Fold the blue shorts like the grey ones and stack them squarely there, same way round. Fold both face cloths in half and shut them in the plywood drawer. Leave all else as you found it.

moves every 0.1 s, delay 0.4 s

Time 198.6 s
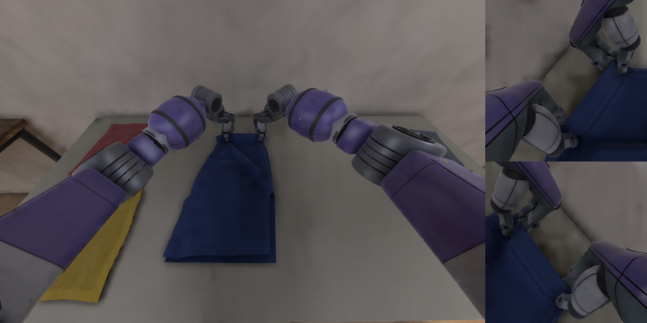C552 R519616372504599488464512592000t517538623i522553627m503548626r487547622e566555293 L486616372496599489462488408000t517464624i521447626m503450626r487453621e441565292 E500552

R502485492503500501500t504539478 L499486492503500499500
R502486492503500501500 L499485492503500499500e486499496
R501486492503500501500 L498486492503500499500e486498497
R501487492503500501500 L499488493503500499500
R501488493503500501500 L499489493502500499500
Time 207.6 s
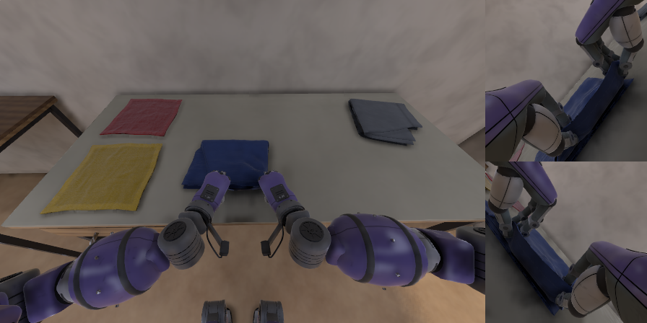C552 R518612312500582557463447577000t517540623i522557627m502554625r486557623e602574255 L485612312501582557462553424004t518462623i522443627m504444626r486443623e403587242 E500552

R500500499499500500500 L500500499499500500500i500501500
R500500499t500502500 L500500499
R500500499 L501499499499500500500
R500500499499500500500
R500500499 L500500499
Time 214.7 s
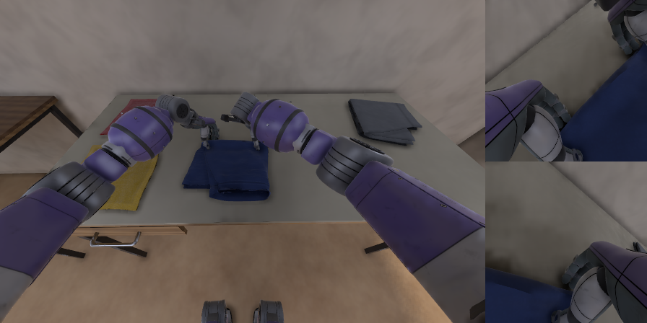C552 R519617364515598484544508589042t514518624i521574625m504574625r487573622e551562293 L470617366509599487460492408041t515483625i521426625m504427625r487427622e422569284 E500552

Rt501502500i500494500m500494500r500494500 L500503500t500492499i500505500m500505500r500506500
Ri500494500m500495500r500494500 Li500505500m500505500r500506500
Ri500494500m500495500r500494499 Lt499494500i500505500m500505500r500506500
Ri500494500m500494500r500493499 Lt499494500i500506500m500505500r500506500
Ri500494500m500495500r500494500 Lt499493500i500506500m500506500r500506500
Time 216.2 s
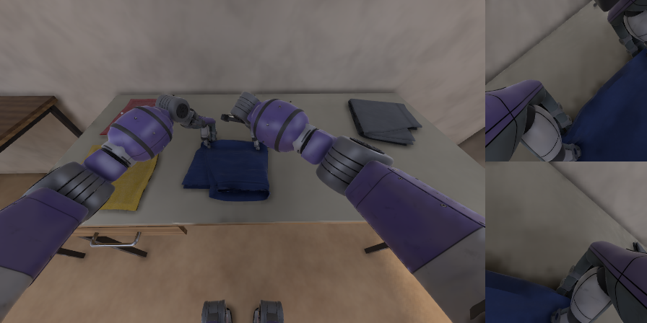C552 R519617364515598484544508589018t514518625i521550626m504551626r488548622e551562293 L470617366509599488461492408014t516478624i521447626m504450626r487452621e422569284 E500552

Rt506540481i496478487m502487494 Li499526486m502513493
R501504499499500500500t506540481m500486493 L499503499499500500500t503460480m501513493
R501505498498500500500 L499504498498500500500t503459480
R501505497498501500500 L499504498498500501500
R501505497498501500500t506540481 L499504497498500501500
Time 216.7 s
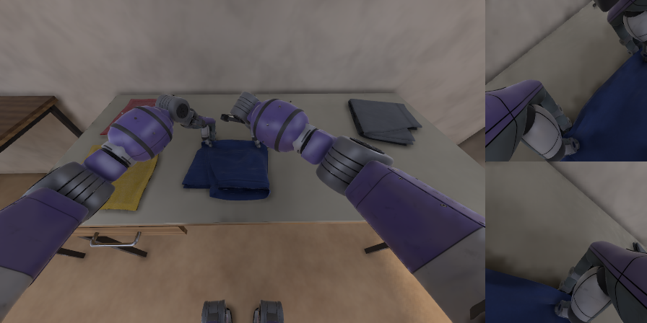C552 R519617364515598484544508589003t514530623i521547624m505548625r487548622e551562293 L470617366509599488461492408003t517469624i520450625m504452625r487453621e422569284 E500552

R500505497498501501500 L498504497497500501500t503459479
R500505497498501501500 L498504497
R500505497498501501500 L498504497498501501500
R500505496497500501500 L498504497498501502500
R500505496 L498503497497500502500
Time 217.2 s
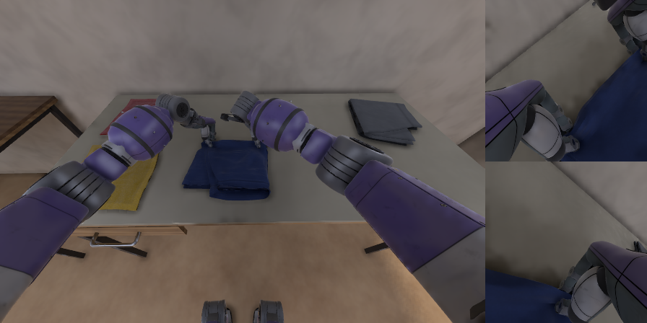C552 R518617364514597482545510589002t514531623i521548625m505548626r487548622e551561293 L470617366509599486461490409002t518469624i521451625m504453625r487453621e422568284 E500552

R500505497498501500500 L498503497497500501500
R500505497498501500500 L498504497
R500505496497501501500 L498503497498500501500
R500505496 L498503497497500501500
R500505496498500501500 L498503497497501501500
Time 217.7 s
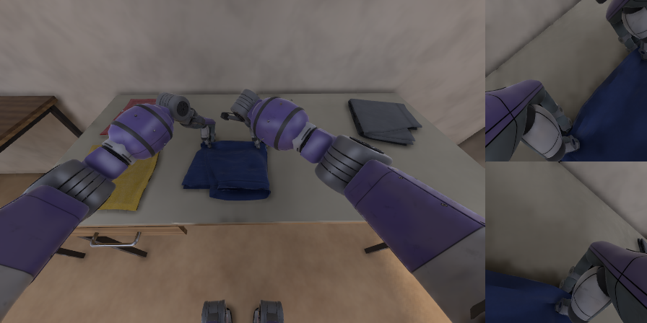C552 R518617363512597479545514588002t514532623i521548625m505548626r487548622e550561293 L469617364507598482460487409002t518469624i521450625m504453625r487453621e422568285 E500552

R499505496498500501500 L498503497498501501500
R500505496497501501500 L498504497498500502500
R500505496 L497504497498500502500
R500504497498501500500 L498503497497500501500
hold
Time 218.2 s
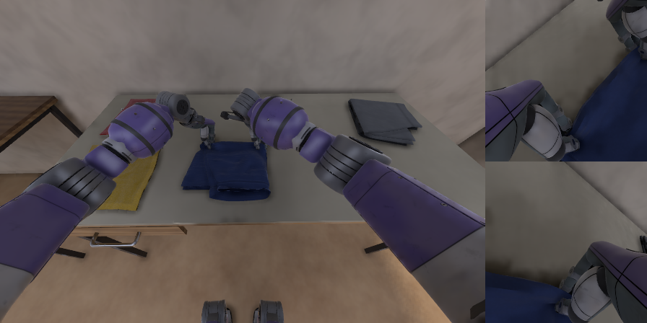C552 R517617361511596476545517587002t514532623i521548625m505548626r487548622e550561293 L469617363506598479460483410002t518469624i521451625m504453625r487453621e423567285 E500552

R500504498499500500500
hold
hold
hold
R500499497 L499498497
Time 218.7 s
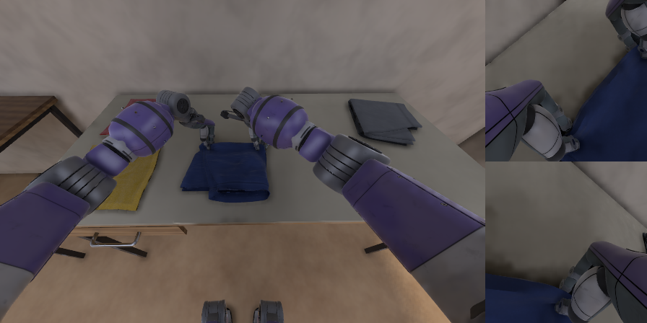C552 R517617360510596473546520586002t514532623i521548625m505548626r487548622e549561294 L468617362505597476460480411002t518469624i521451625m504453625r487453621e423567286 E500552

R500494496 L499493496
R501490495 L499489495
R501487495 L499486496
R501485496 L499485496
R500485496 L500484496
R501484496 L500484496
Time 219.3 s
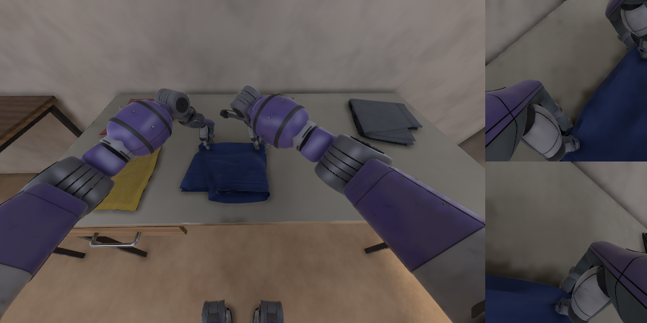C552 R517615359510596472546520586002t514532623i521548625m505548626r488547622e550561293 L468615361505597475460479411002t518469624i521451625m504453625r487453621e422567285 E500552

R501484496 L500484496
R500485496 L500485495
R500486495 L499486495
R500486496 L499487496
R500488497 L500489497
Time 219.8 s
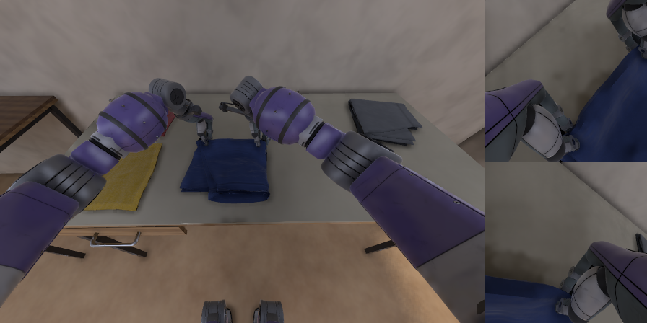C552 R517607357510596473546520586002t514532623i521548625m505548626r488547622e553560294 L468607359505597476460479411002t518468624i521451625m504453625r487453621e419565285 E500552

R501493498 L500493498
hold
L500499500
hold
hold
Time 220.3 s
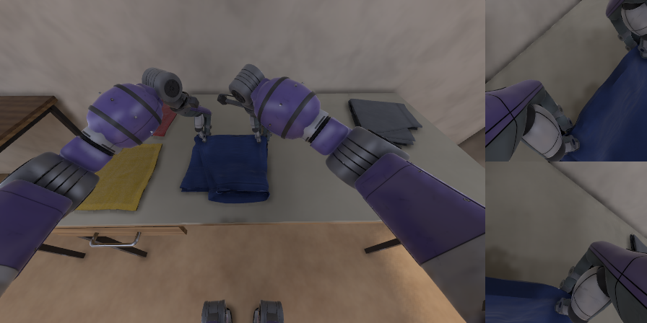C552 R517600355510596473546520586002t514532623i521548625m505548626r488547622e555558294 L468601357505597476460479411002t518468624i521451625m504453625r487453621e417563285 E500552

hold
hold
R500500500
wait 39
R500492495502500500500e509493502 L500492497502500500500
R500485489504500500500e517489502 L500485494504500500500
R501481486505500500500e517491501 L499480492505500500500
R500481486504500500500 L499480492505500500500
R500480487505500500500 L500480491505501500500
R500479487505500500500e512492500 L500480490506500500500
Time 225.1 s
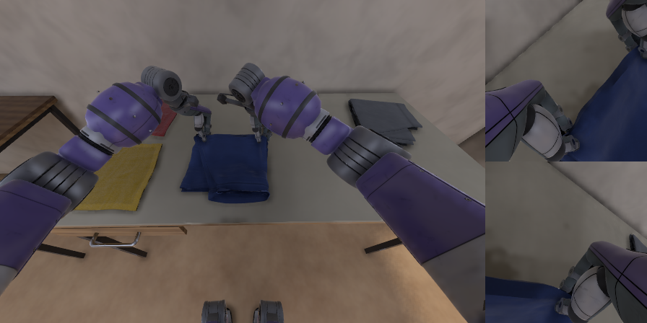C552 R517599354510596473546519587002t514532623i521548625m505548626r488547622e557557294 L468599356505597476460480411002t518468624i521451625m504453625r487453621e416563284 E500552

R501479488505500500500e513486502 L500480489506500500500
R500478489506500500500e512482503 L499478489506500500500e487493495
R500479490506500500500e511481503 L500478488506500500500
R500478492506500500500e510479503 L500477487506500500500
R501478494505499500500e510479502 L500478486506499500500
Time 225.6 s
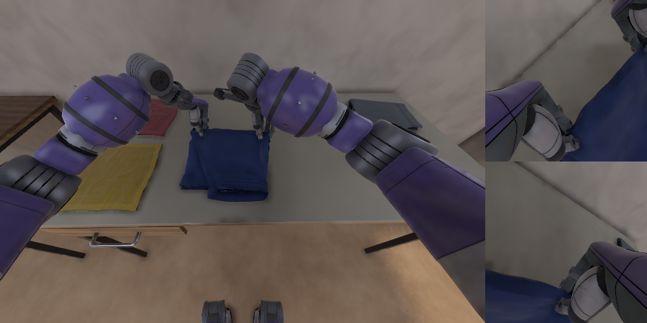C552 R517590348510598483546511588002t514532623i521548625m505549626r488547622e564554295 L468589352505599486460489409002t518468624i521450625m504453625r487453621e411561282 E500552

R500478497505498500500e509477502 L500478486505498500500
R501478499503494500500e510474501 L501479486503494500500
R502479500501491500500e513474499 L503479485501491500500
R504480501501489501500e515476497 L505479484501489500500
R505480502501489501500e515481496 L507479483501489500500
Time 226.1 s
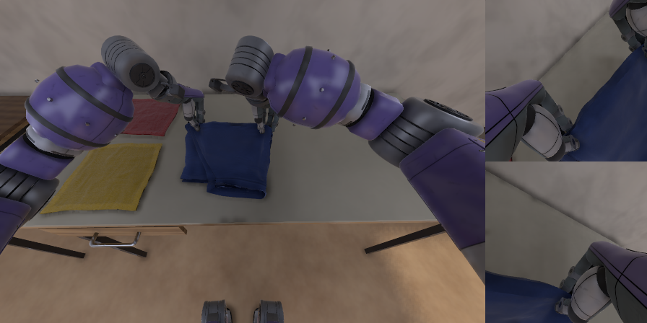C552 R517578343510599494545501589002t514532623i521548625m505549626r488547622e570544296 L468578346505600498460500408002t518468624i521450625m504453625r487453621e405559279 E500552

R507479502501489500500 L509480483500489501500
R507479503500488500500 L511480483500489501500
R508480503501488500500 L513480482501488500500e511486514
R508482504501488501500 L514481481501488500500e509480514
R508484503501488501500 L513484482500488501500e510477515
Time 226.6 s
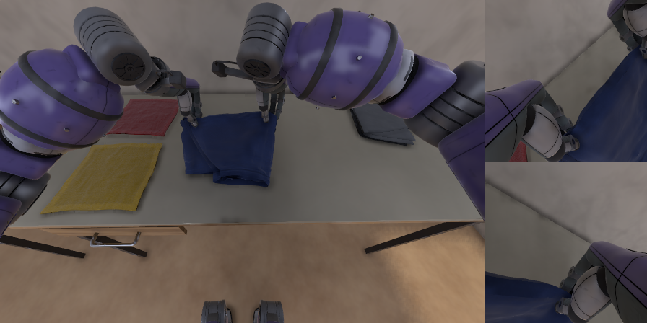C552 R518568344510600499531498595002t515532623i521548625m505549626r488547622e576531295 L470567338505600502475503403002t518468624i521450625m504452625r487453621e404556280 E500552

R507485504500488500500 L514486484500488500500e512477515
R507488505499488499500 L514488486499488499500e513478514
R506490505498488498500 L514490488498488499500e515479514
R505491506498488498500 L514491489497488498500e513472512
R505491507498488498500 L516492489497488498500e512465511
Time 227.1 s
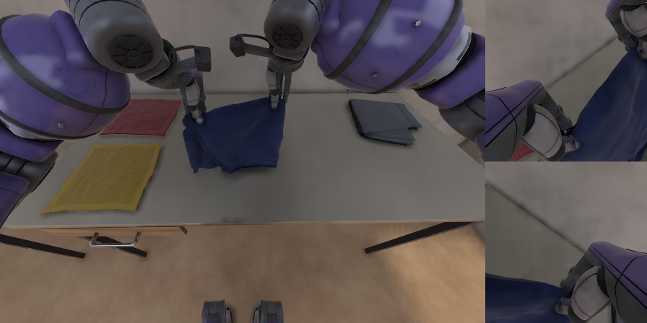C552 R522558345509600503510496599002t515532623i521548625m505549626r488547622e584527292 L476557329503600505496505400002t517468624i521450625m504452625r487453621e410548287 E500552

R505491508498488498500 L517491489497488498500e512461509
R505493507497488498500e502502499 L517493489497488498500e516465508
R505493508497488498500 L518492490497488497500e517464506
R505496507497488498500 L519495490497488498500e519470506
R506493507498488498500 L520494491497488498500e521471506
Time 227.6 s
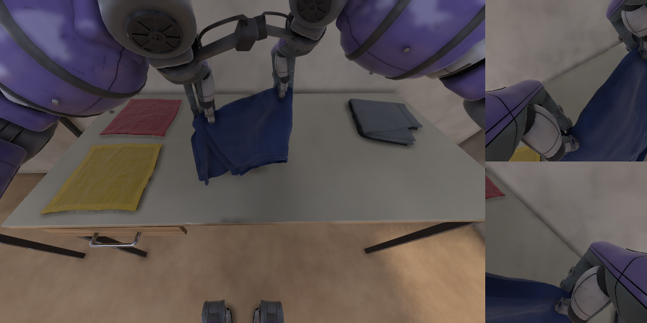C552 R525552348511599502488499599002t515532623i521548625m505549626r488547622e588525289 L484552322505600503518502402002t517468624i521450625m504452625r487453621e416534293 E500552

R506495506498488498500e500500500 L520496491497489498500e523476504
R507497505498489498500e502499499 L520496492498489498500e523479504
R506497504498489498500 L520496492498489498500e524482503
R508499503498490497500 L521499492497489497500e523484502
R508498502498490496500 L523499493498490496500e522482500
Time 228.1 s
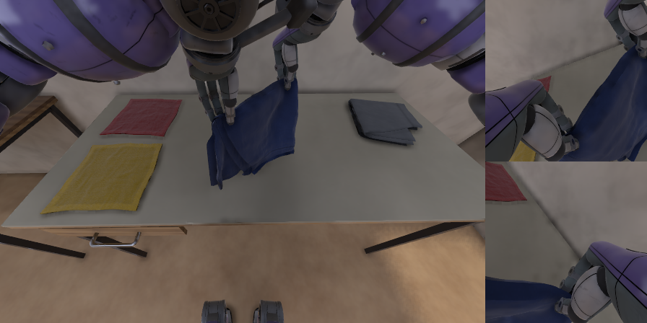C552 R528549352515599500467505594002t515532623i521548625m505549626r488547622e588524289 L493549317508600499539496408002t517468624i521450625m504452625r487453621e426517297 E500552

R510499502498490496500 L524499493498490495500e522482499
R510500501498490496500t505539480 L524499493498491495500e521483498
R511498501498491496500 L524499493498491495500e521483497
R511499501498492496500 L524500494498492496500e522484496
R511499501498492496500 L523499494498492496500e521484495
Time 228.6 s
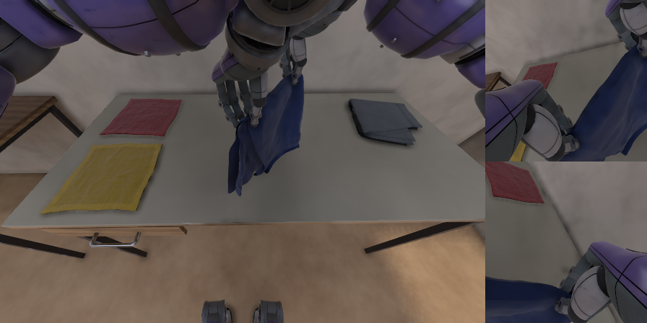C552 R532548354520598500450510586002t515532623i521548625m505549626r488547622e589524289 L504548313513599497556490418002t517468624i521450625m504452625r487453621e438507298 E500552

R511499501498492496500 L523499495498493496500e520484494
R511499501499493496500 L523499495498493496500e520484493
R512500501499493496500 L523500495499493496500e520484492
R512500500498493496500 L522500496499493496500e520486492
R511499500498493497500 L521499496498493496500e519492494
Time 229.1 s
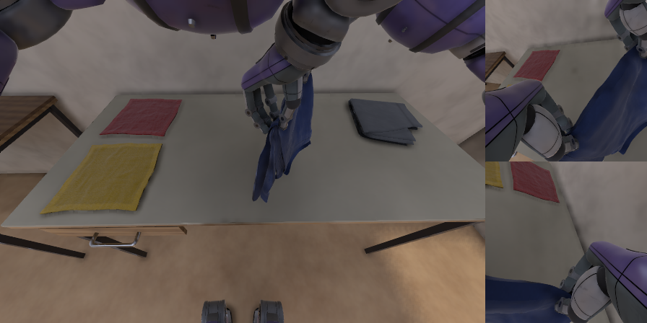C552 R537548354526596500438517576001t515532623i521548625m505548626r488547622e590523288 L517548310521598497567483428002t517468624i521450625m504452625r487453621e449499296 E500552

R511500501498493497500 L522499497498493496500
R510500501499494497500 L520500497499494497500
R507499500 L513500498499496498500
R503500500500499499500
R500500500
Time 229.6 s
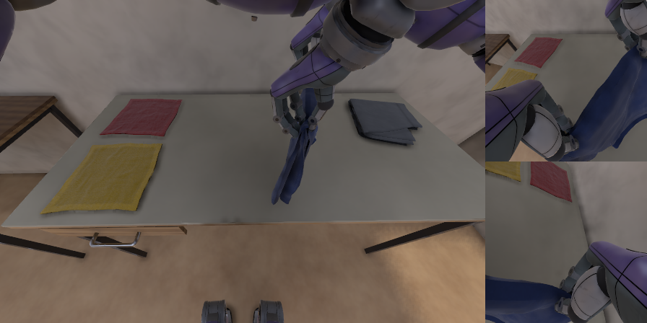C552 R544548354533595501430524567001t515532623i521548625m505549626r488547622e591522287 L529548307528596497574476438002t517468624i521450625m504452625r487453621e460492292 E500552

hold
hold
hold
hold
hold
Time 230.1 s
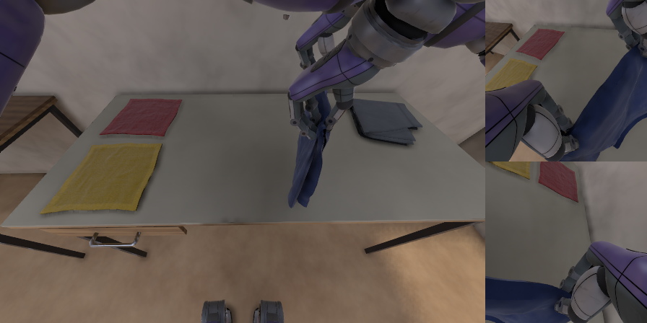C552 R547548354535594502427526563001t515532623i521548625m505549626r488547622e591522287 L535548307531595498577473443002t517468624i521450625m504452625r487453621e465492292 E500552

hold
hold
hold
hold
B501498500
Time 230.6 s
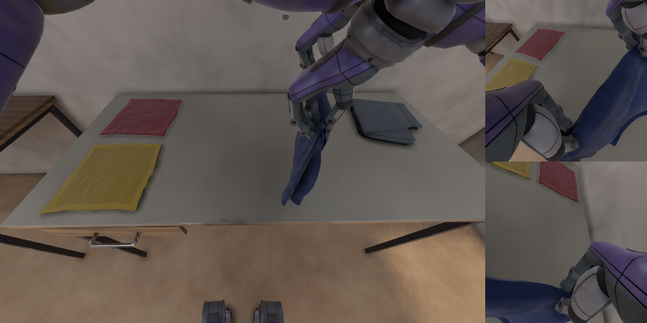C552 R547548354535594502427526563001t515532623i521548625m505549627r488547622e591522287 L535548307531595498577473442002t517468624i521450625m504452625r487453621e465492292 E500552

B503495500
B504492500
B504490501
B505487501
B506485501
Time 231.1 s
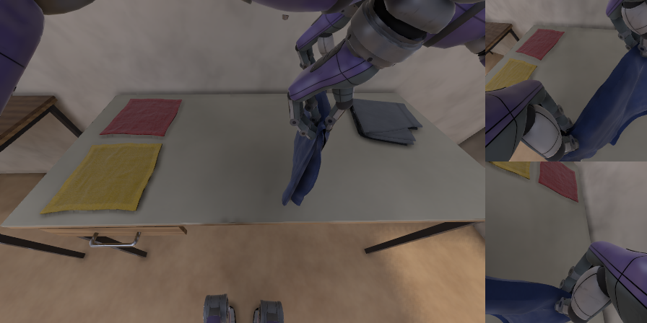C552 R547548354535594502427526563001t514532623i521548625m505549627r488547622e591522287 L535548307531595498577473442002t517468624i521450625m504452625r487453621e466492292 E500552

B507483500
B507481501
B508479501
B509477501
B510475501
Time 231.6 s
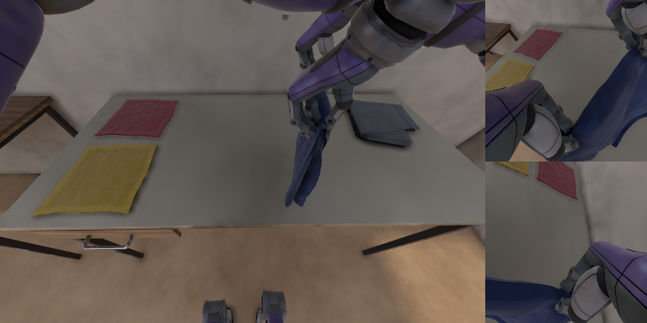C552 R547548354535594502427526563001t514532623i521548625m505549627r488547622e592522287 L535548307531595498577473442002t517468624i521450625m504452625r487453621e466492292 E500552

B511473501
B512471502
B513469502
B513467502
B514466501
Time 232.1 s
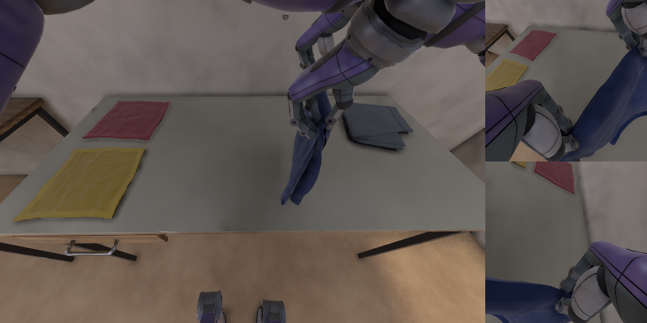C552 R547548354535594502427526563001t514532623i521548625m505549627r488547622e591522287 L535548307531595498577473442002t517468624i521450625m504452625r487453621e465492292 E500552

B514464501
B514464501
B515463502
B516461502
B516460502
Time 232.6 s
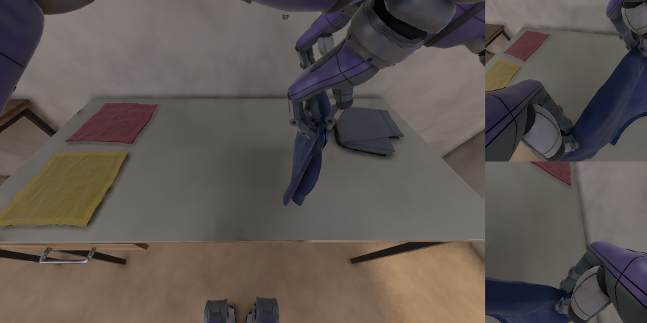C552 R547548354535594502427526563001t514532623i521548625m505549627r488547622e591522287 L535548307531595498577473442002t517468624i521450625m504452625r487453621e465492292 E500552

B516460502
B517459502
B517458502
B517458502
B517457502
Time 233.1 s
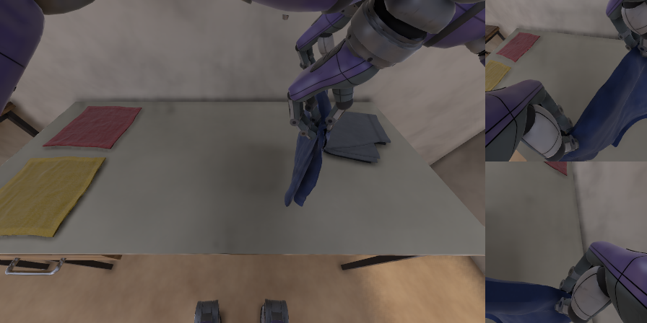C552 R547548354535594502427526563001t514532623i521548625m505549627r488547622e591522287 L535548307531595498577473442002t517468624i521450625m504452625r487453621e465492291 E500552

B517458502
B517458502
B517458502
B517459502
B517459502
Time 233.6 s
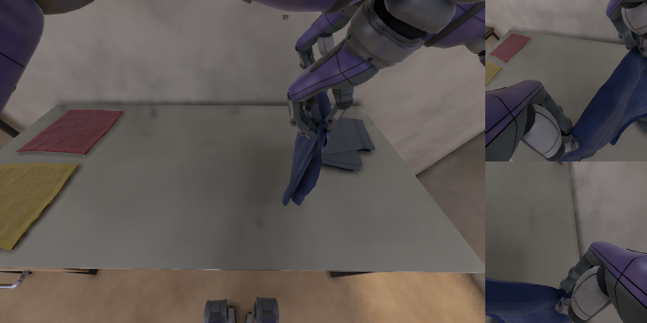C552 R547548354535594502427526563001t514532623i521548625m505549627r488547622e591522287 L535548307531595498577473442002t517468624i521450625m504452625r487453621e465492292 E500552

B516459502
B516460502
B515461501
B515462501
B515463502
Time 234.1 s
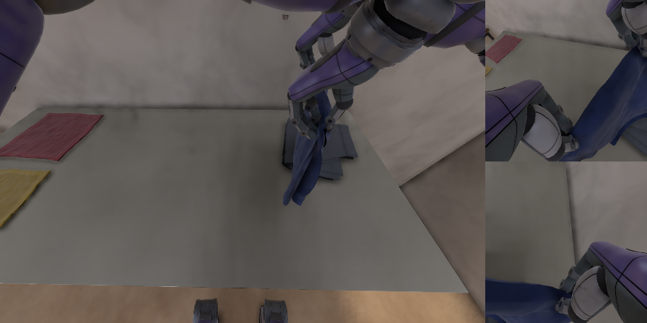C552 R547548354535594502427526563001t514532623i521548625m505549627r488547622e591522287 L535548307531595498577473442002t517468624i521450625m504452625r487453621e465492292 E500552

B515465502
B514465502
B513467501
B512468501
B512470501
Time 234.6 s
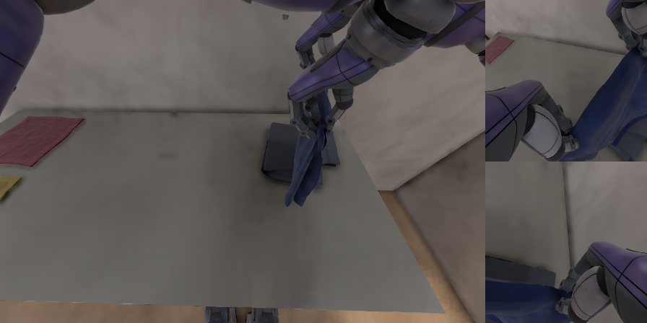C552 R546548354535594502427526563001t514532623i521548625m505549627r488547622e591522287 L535548307531595498577473442002t517468624i521450625m504452625r487453621e465492292 E500552

B512472502
B511474502
B510476501
B509478501
B508480501
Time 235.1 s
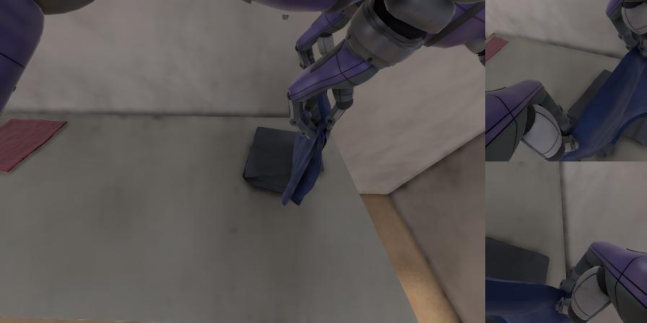C552 R547548354535594502427526563001t514532623i521548625m505549627r488547622e591522287 L535548307531595498577473442002t517468624i521450625m504452625r487453621e465492292 E500552

B507482501
B506485500
B505487500
B504490501
B503492501
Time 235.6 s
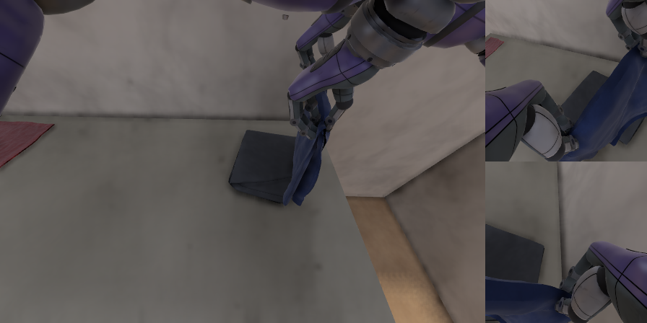C552 R547548354535594502427526563001t514532623i521548625m505549627r488547622e591522287 L535548307531595498577473442002t517468624i521450625m504452625r487453621e465492292 E500552

B502494500
hold
B501499500
hold
hold
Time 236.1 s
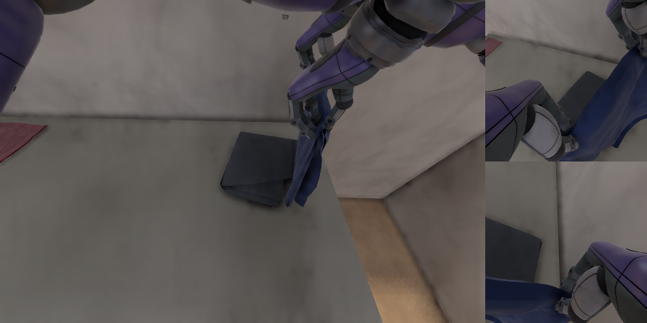C552 R547548354535594502427526563001t514532623i521548625m505549627r488547622e591522287 L535548307531595498577473443002t517468624i521450625m504452625r487453621e465492292 E500552

hold
hold
hold
hold
hold
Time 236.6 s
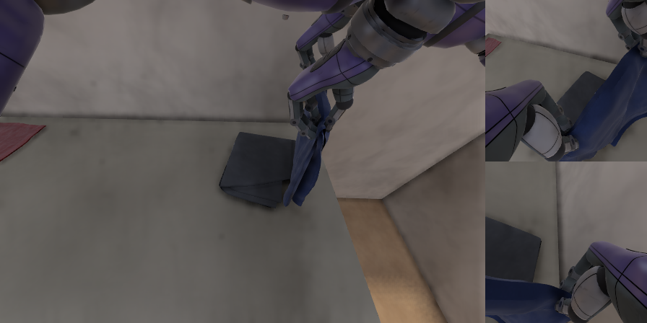C552 R547548354535594502427526563001t514532623i521548625m505549627r488547622e591522287 L535548307531595498577473442002t517468624i521450625m504452625r487453621e465492291 E500552

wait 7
R505502501 L505502501
R510506501500500499500 L510506501500500499500
R512508502 L512509502
R511509502500499498500 L511509502500500498500
R508510503500499498500 L508510503
R505513503500500498500 L505512503500500497500
